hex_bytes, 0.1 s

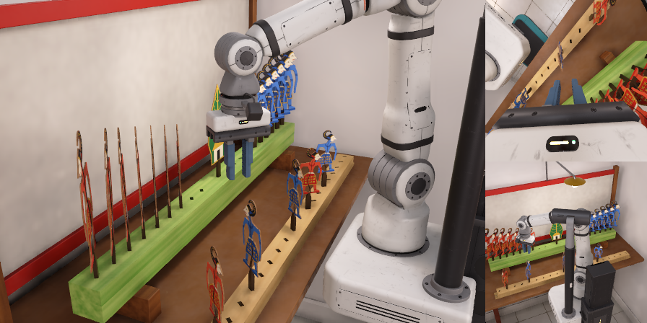R -7 378 877, 0 100 0, -92 0 -40, 22. Base. Camera 1468, 0 38 93, 100 0 0

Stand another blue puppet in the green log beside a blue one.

8617D68468018017D5CD4800800800
